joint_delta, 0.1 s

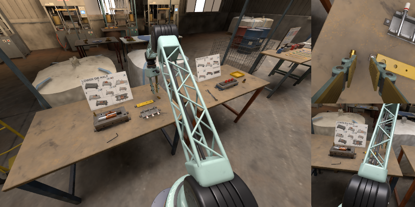R joints 13 61 63 -5 73 156, 913 -230 102, -29 -2 -96, -22 98 5, 34. Torso joints 189. Base. Camera 56 174 775, 67 -32 -67, -43 -90 0

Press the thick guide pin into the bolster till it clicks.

R508547430483545549500 B500500500
